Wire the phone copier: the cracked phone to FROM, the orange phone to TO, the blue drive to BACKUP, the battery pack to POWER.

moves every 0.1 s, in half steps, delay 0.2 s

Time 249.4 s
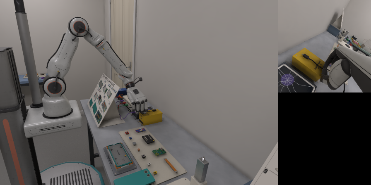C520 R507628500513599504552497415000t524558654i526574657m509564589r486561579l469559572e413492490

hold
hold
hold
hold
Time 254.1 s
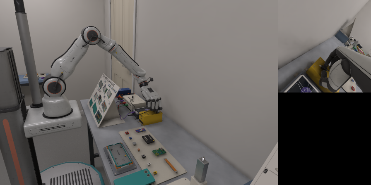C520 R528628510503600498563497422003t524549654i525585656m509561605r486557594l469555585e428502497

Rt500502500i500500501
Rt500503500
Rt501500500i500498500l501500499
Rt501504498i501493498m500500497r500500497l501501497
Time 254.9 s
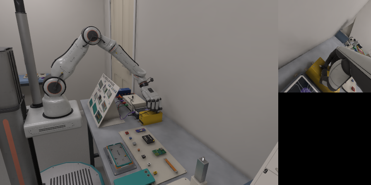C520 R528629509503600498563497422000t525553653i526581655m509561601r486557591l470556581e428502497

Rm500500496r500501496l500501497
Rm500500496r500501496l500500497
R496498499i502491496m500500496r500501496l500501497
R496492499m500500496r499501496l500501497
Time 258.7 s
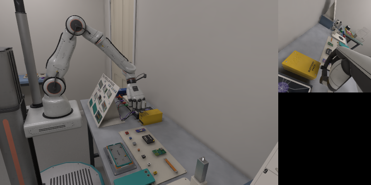C520 R501622496505599510533507406000t524553653i526581656m509564589r486560580l469560572e411490487

R494558498
R502548501
R503536502
R502518501
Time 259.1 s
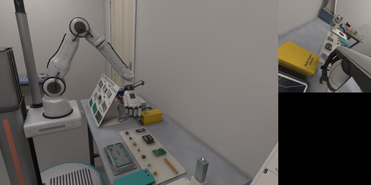C520 R497635494502599510531509405000t524553653i526581656m509564589r486560580l469560572e415492488

hold
hold
R501498498500498497500
R503498500501496496500t503509496r499501499
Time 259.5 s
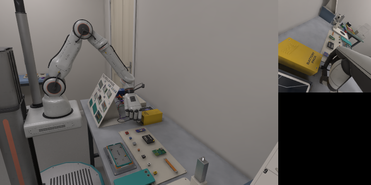C520 R497639495502599510531509405000t524553653i526581656m509564589r486560580l469560572e419495490

R503498500
R503498500
R504498501
R506498502
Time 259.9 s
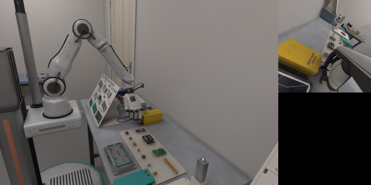C520 R498639495504599510533508406000t525553654i527581656m509564589r485561579l469560572e418494490

R506498502
R505498504
R503498502
hold
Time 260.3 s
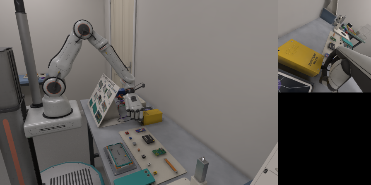C520 R500639495504599510533508406000t525553654i526581656m509564589r485561579l469560572e419495490

hold
R503500500500500503500t502515492i502485492r500500501l501500501
R503500500498500506500t503520489i503481489
R503500500497498508500r500501500
R502500501497498508500t505521489i504480489
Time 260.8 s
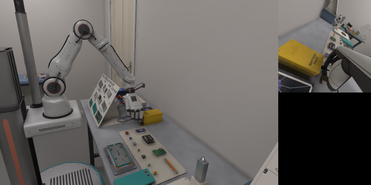C520 R500639495503599510533509406000t525553653i526580655m509564589r485561579l469560572e420495490

R503498502499502504500
R505498504500504500500
R505500504500504500500
R506500505500504500500
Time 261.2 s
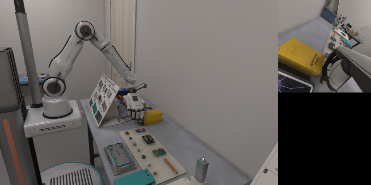C520 R500639496498600508532508406000t524554653i526580655m509564589r486561580l469560573e421496491

R509498505500506500500
R509498505500506500500
R509500507500504500500
R509500507500504500500
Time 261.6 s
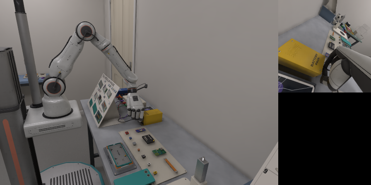C520 R500639496499600508528508404000t523554653i526580655m509564589r486561580l469560573e422497492

R512498507
R514498508
R515498507500500500500
R516498505
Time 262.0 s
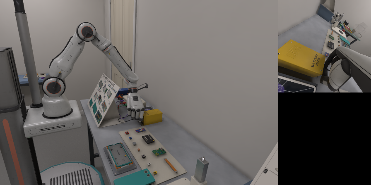C520 R501639497500600508525508403000t523554653i526580655m509564589r486561580l469560573e423498492

R515498504
R515498504
hold
Rt505520489
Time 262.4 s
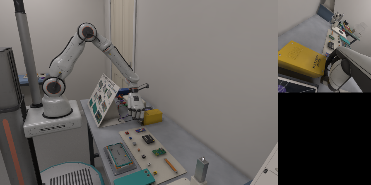C520 R502639497500600508524508403000t522554653i526580655m509564589r486561580l469560573e424498493

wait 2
R509496505t503510496i502489495
R504494501t501500500i500499500
R497484498497492500500t501499500i500501500
R487474495496488499500t501499499i500501499
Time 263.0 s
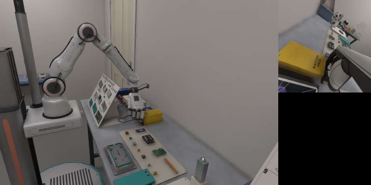C520 R502639497500600508524508403000t521554653i526581656m509564589r486561580l469560573e424498493

R471468488494486498500t500498499i500501499
R462470480492484497500t500497500i500501499
R465476480492486497500t501495501i499504500m500499506r500497504l501497503
R472482483495488496500t502495501m500499508r500498504l500498504
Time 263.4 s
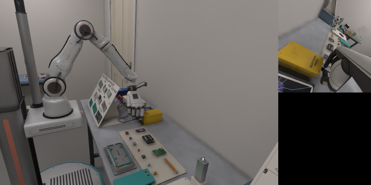C520 R500635496500600506530506405000t522553653i526583656m509564589r486561580l469560573e419495491

R485492490t502496501m500500508r500498509l501497508
Ri500501501m500500504r500499507l500499505
R498500499499500502500t501499501m500500503r500500505
Rm500500503r500500503l501500502
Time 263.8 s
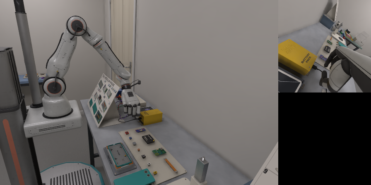C520 R494631492503600502540501408007t523547654i525587656m509563597r486559585l469557577e411491488

R499494502m500500503r500500503l501500502
R507474511m500500503l501500502
R514452521m500500503r500499502l500500502
R514442534500494500500m500500503
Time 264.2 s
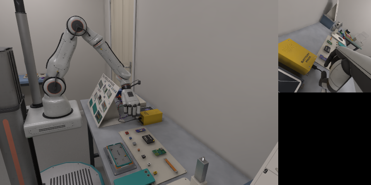C520 R494631492502600502540501408008t524546655i525587657m509563601r486558592l470556582e411491488

R511448547500486500500l501499502
R503466561498478499500m500499502
R495486572497470500500
R491494577499466502500
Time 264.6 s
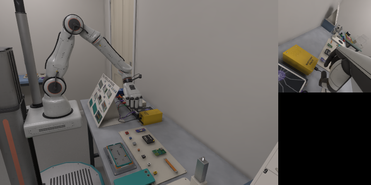C520 R497620499503600502544501410008t524546655i525587657m509562604r486557594l469556584e407489488

R489494575500464500500
R492494572500464500500
R490496574500464500500
R490496574500464500500
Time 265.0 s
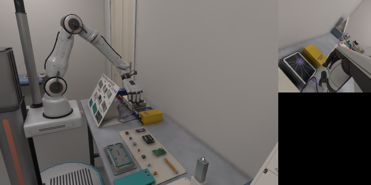C520 R495618516502600500565499424007t524546655i525587657m509561605r486557594l470555585e404489491

R490494574501464498500
R490492574503464500500
R490494574502466501500
R490494574500466500500
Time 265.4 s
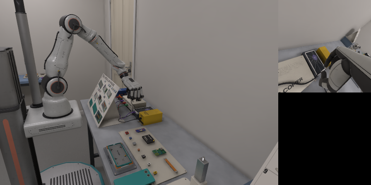C520 R493617532502600499583498444007t524546655i525587657m509561605r486557594l470555585e402489493

R489494573501466498500
R490494571501464498500
R492494572501464498500
R491494569501466498500
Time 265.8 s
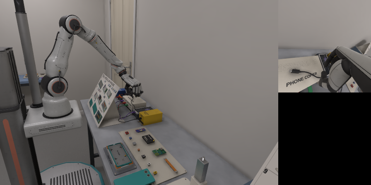C520 R491616549503600499595497468007t524546655i525587657m509561605r486557594l470555585e401489496

R491494564502470501500
R492494552502474501500
R496496538503480500500
R498498519
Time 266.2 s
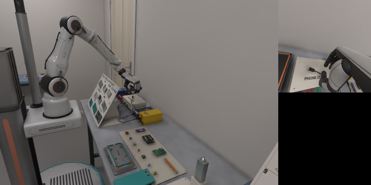C520 R489615564503600499600497493007t524546655i525587657m509561605r486557594l470555585e401490499

hold
hold
hold
hold
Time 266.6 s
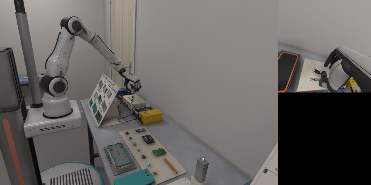C520 R489615570503600499600497502007t524546655i525587657m509561605r486557594l470555585e401490500

hold
R501498496
hold
hold
hold
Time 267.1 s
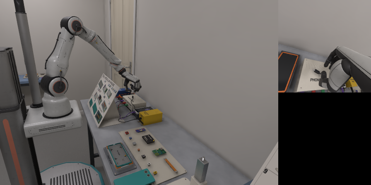C520 R489615570503600500600497502007t524546655i525587657m509561605r486557594l470555585e401490500

R497518500500496500500
R498534503500494500500
R498540503
R498534503503498500500
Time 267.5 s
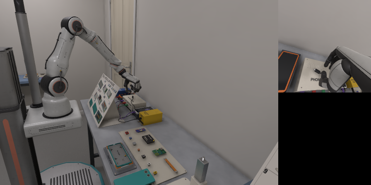C520 R489617570503600500600497503007t524546655i525587657m509561605r486557594l470555585e402491500

R497530500
R497526498
R498524496
R500520497500498500500
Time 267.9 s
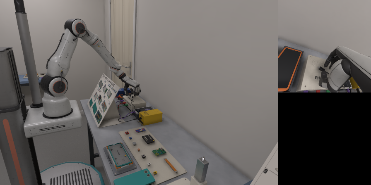C520 R488625571503600501600497505007t524546655i525587657m509561605r486557594l470555585e405493504

R498512499
R498506499500500500500
hold
Ri499501501
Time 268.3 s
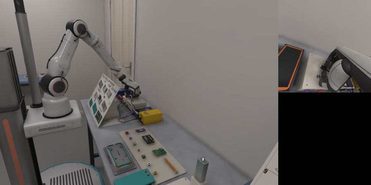C520 R488628571503600501600497506007t524546654i525587656m509561605r486557594l470555585e406494505

Rt501502501i500498501
Rt501504501i500496501
hold
R498506496t500504500i500495500
Ri501495500
Rt500502500
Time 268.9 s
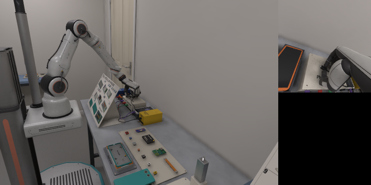C520 R489628571503600501600497505002t524549654i525584656m509561605r486557594l470555585e406494506

Rt500500499i500499499l500500499
Rt501505497i501495497m500500496r500501496l500501497
Rt501509496i501491496m500499495r500500496l501500496
Rt501509496i501491496r500500496l501501496
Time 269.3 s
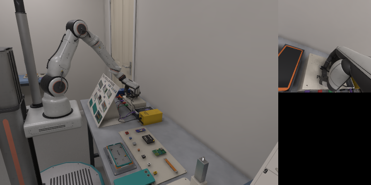C520 R489628571503600501600497505000t524551654i526581656m509561605r486557594l470555585e406494506

Rt501510496i501491496m500500495r500500496l501501496
Rm500500495r500500496l501501496
Rm500500496r500501496
Rm500500496r500501496l500501497
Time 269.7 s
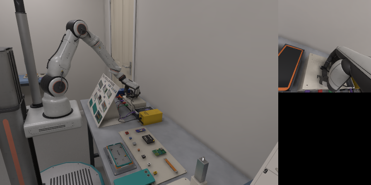C520 R489628571503600501600497505000t524552653i526580655m509561600r486557588l470556580e406494506

Rm500500496r500501496l500501497
R498496496
R498490496m500501497r499501497l500501497
R500486497
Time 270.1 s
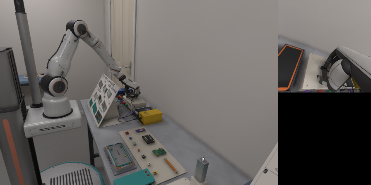C520 R488628571503600501600497505000t524552653i526580655m509561593r486558583l470558575e406494506

R500482497t502510496i502490495m500502498r499502498l500501498
R498480499
R498478499m500502498r500502499l500501500
R501474498
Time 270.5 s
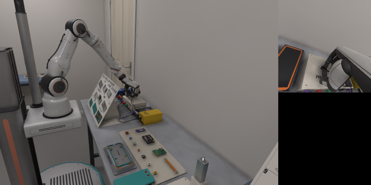C520 R488626571503600501600497505000t524552653i526580655m509562591r486559580l469559573e405493504

R500474497
R500484497
hold
hold
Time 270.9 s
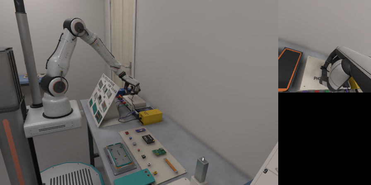C520 R488621571503600501600497505000t525552653i526580655m509564589r486561580l469560572e403492502

hold
R494500488502510501500
R490502474503520502500
R486504466503526505500
